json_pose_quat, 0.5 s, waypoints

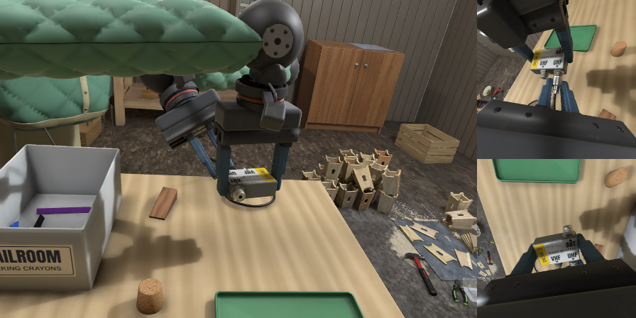R 914 -43 109, 3 -2 -100, -45 -89 1, 75. L 846 -36 104, 81 -3 -58, -38 -78 -49, 17. Camera 1194 -401 372, -58 68 -44, 72 69 10
{"right": {"position": [0.914, -0.043, 0.109], "rotation": [0.007, 0.973, -0.232, 0.018], "gripper": 0.075}, "left": {"position": [0.846, -0.036, 0.104], "rotation": [0.137, -0.838, 0.299, -0.435], "gripper": 0.017}}

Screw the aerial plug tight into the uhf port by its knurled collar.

{"right": {"position": [0.914, -0.044, 0.108], "rotation": [0.005, 0.973, -0.230, 0.019], "gripper": 0.062}, "left": {"position": [0.846, -0.035, 0.106], "rotation": [0.366, -0.726, 0.375, -0.445], "gripper": 0.011}}
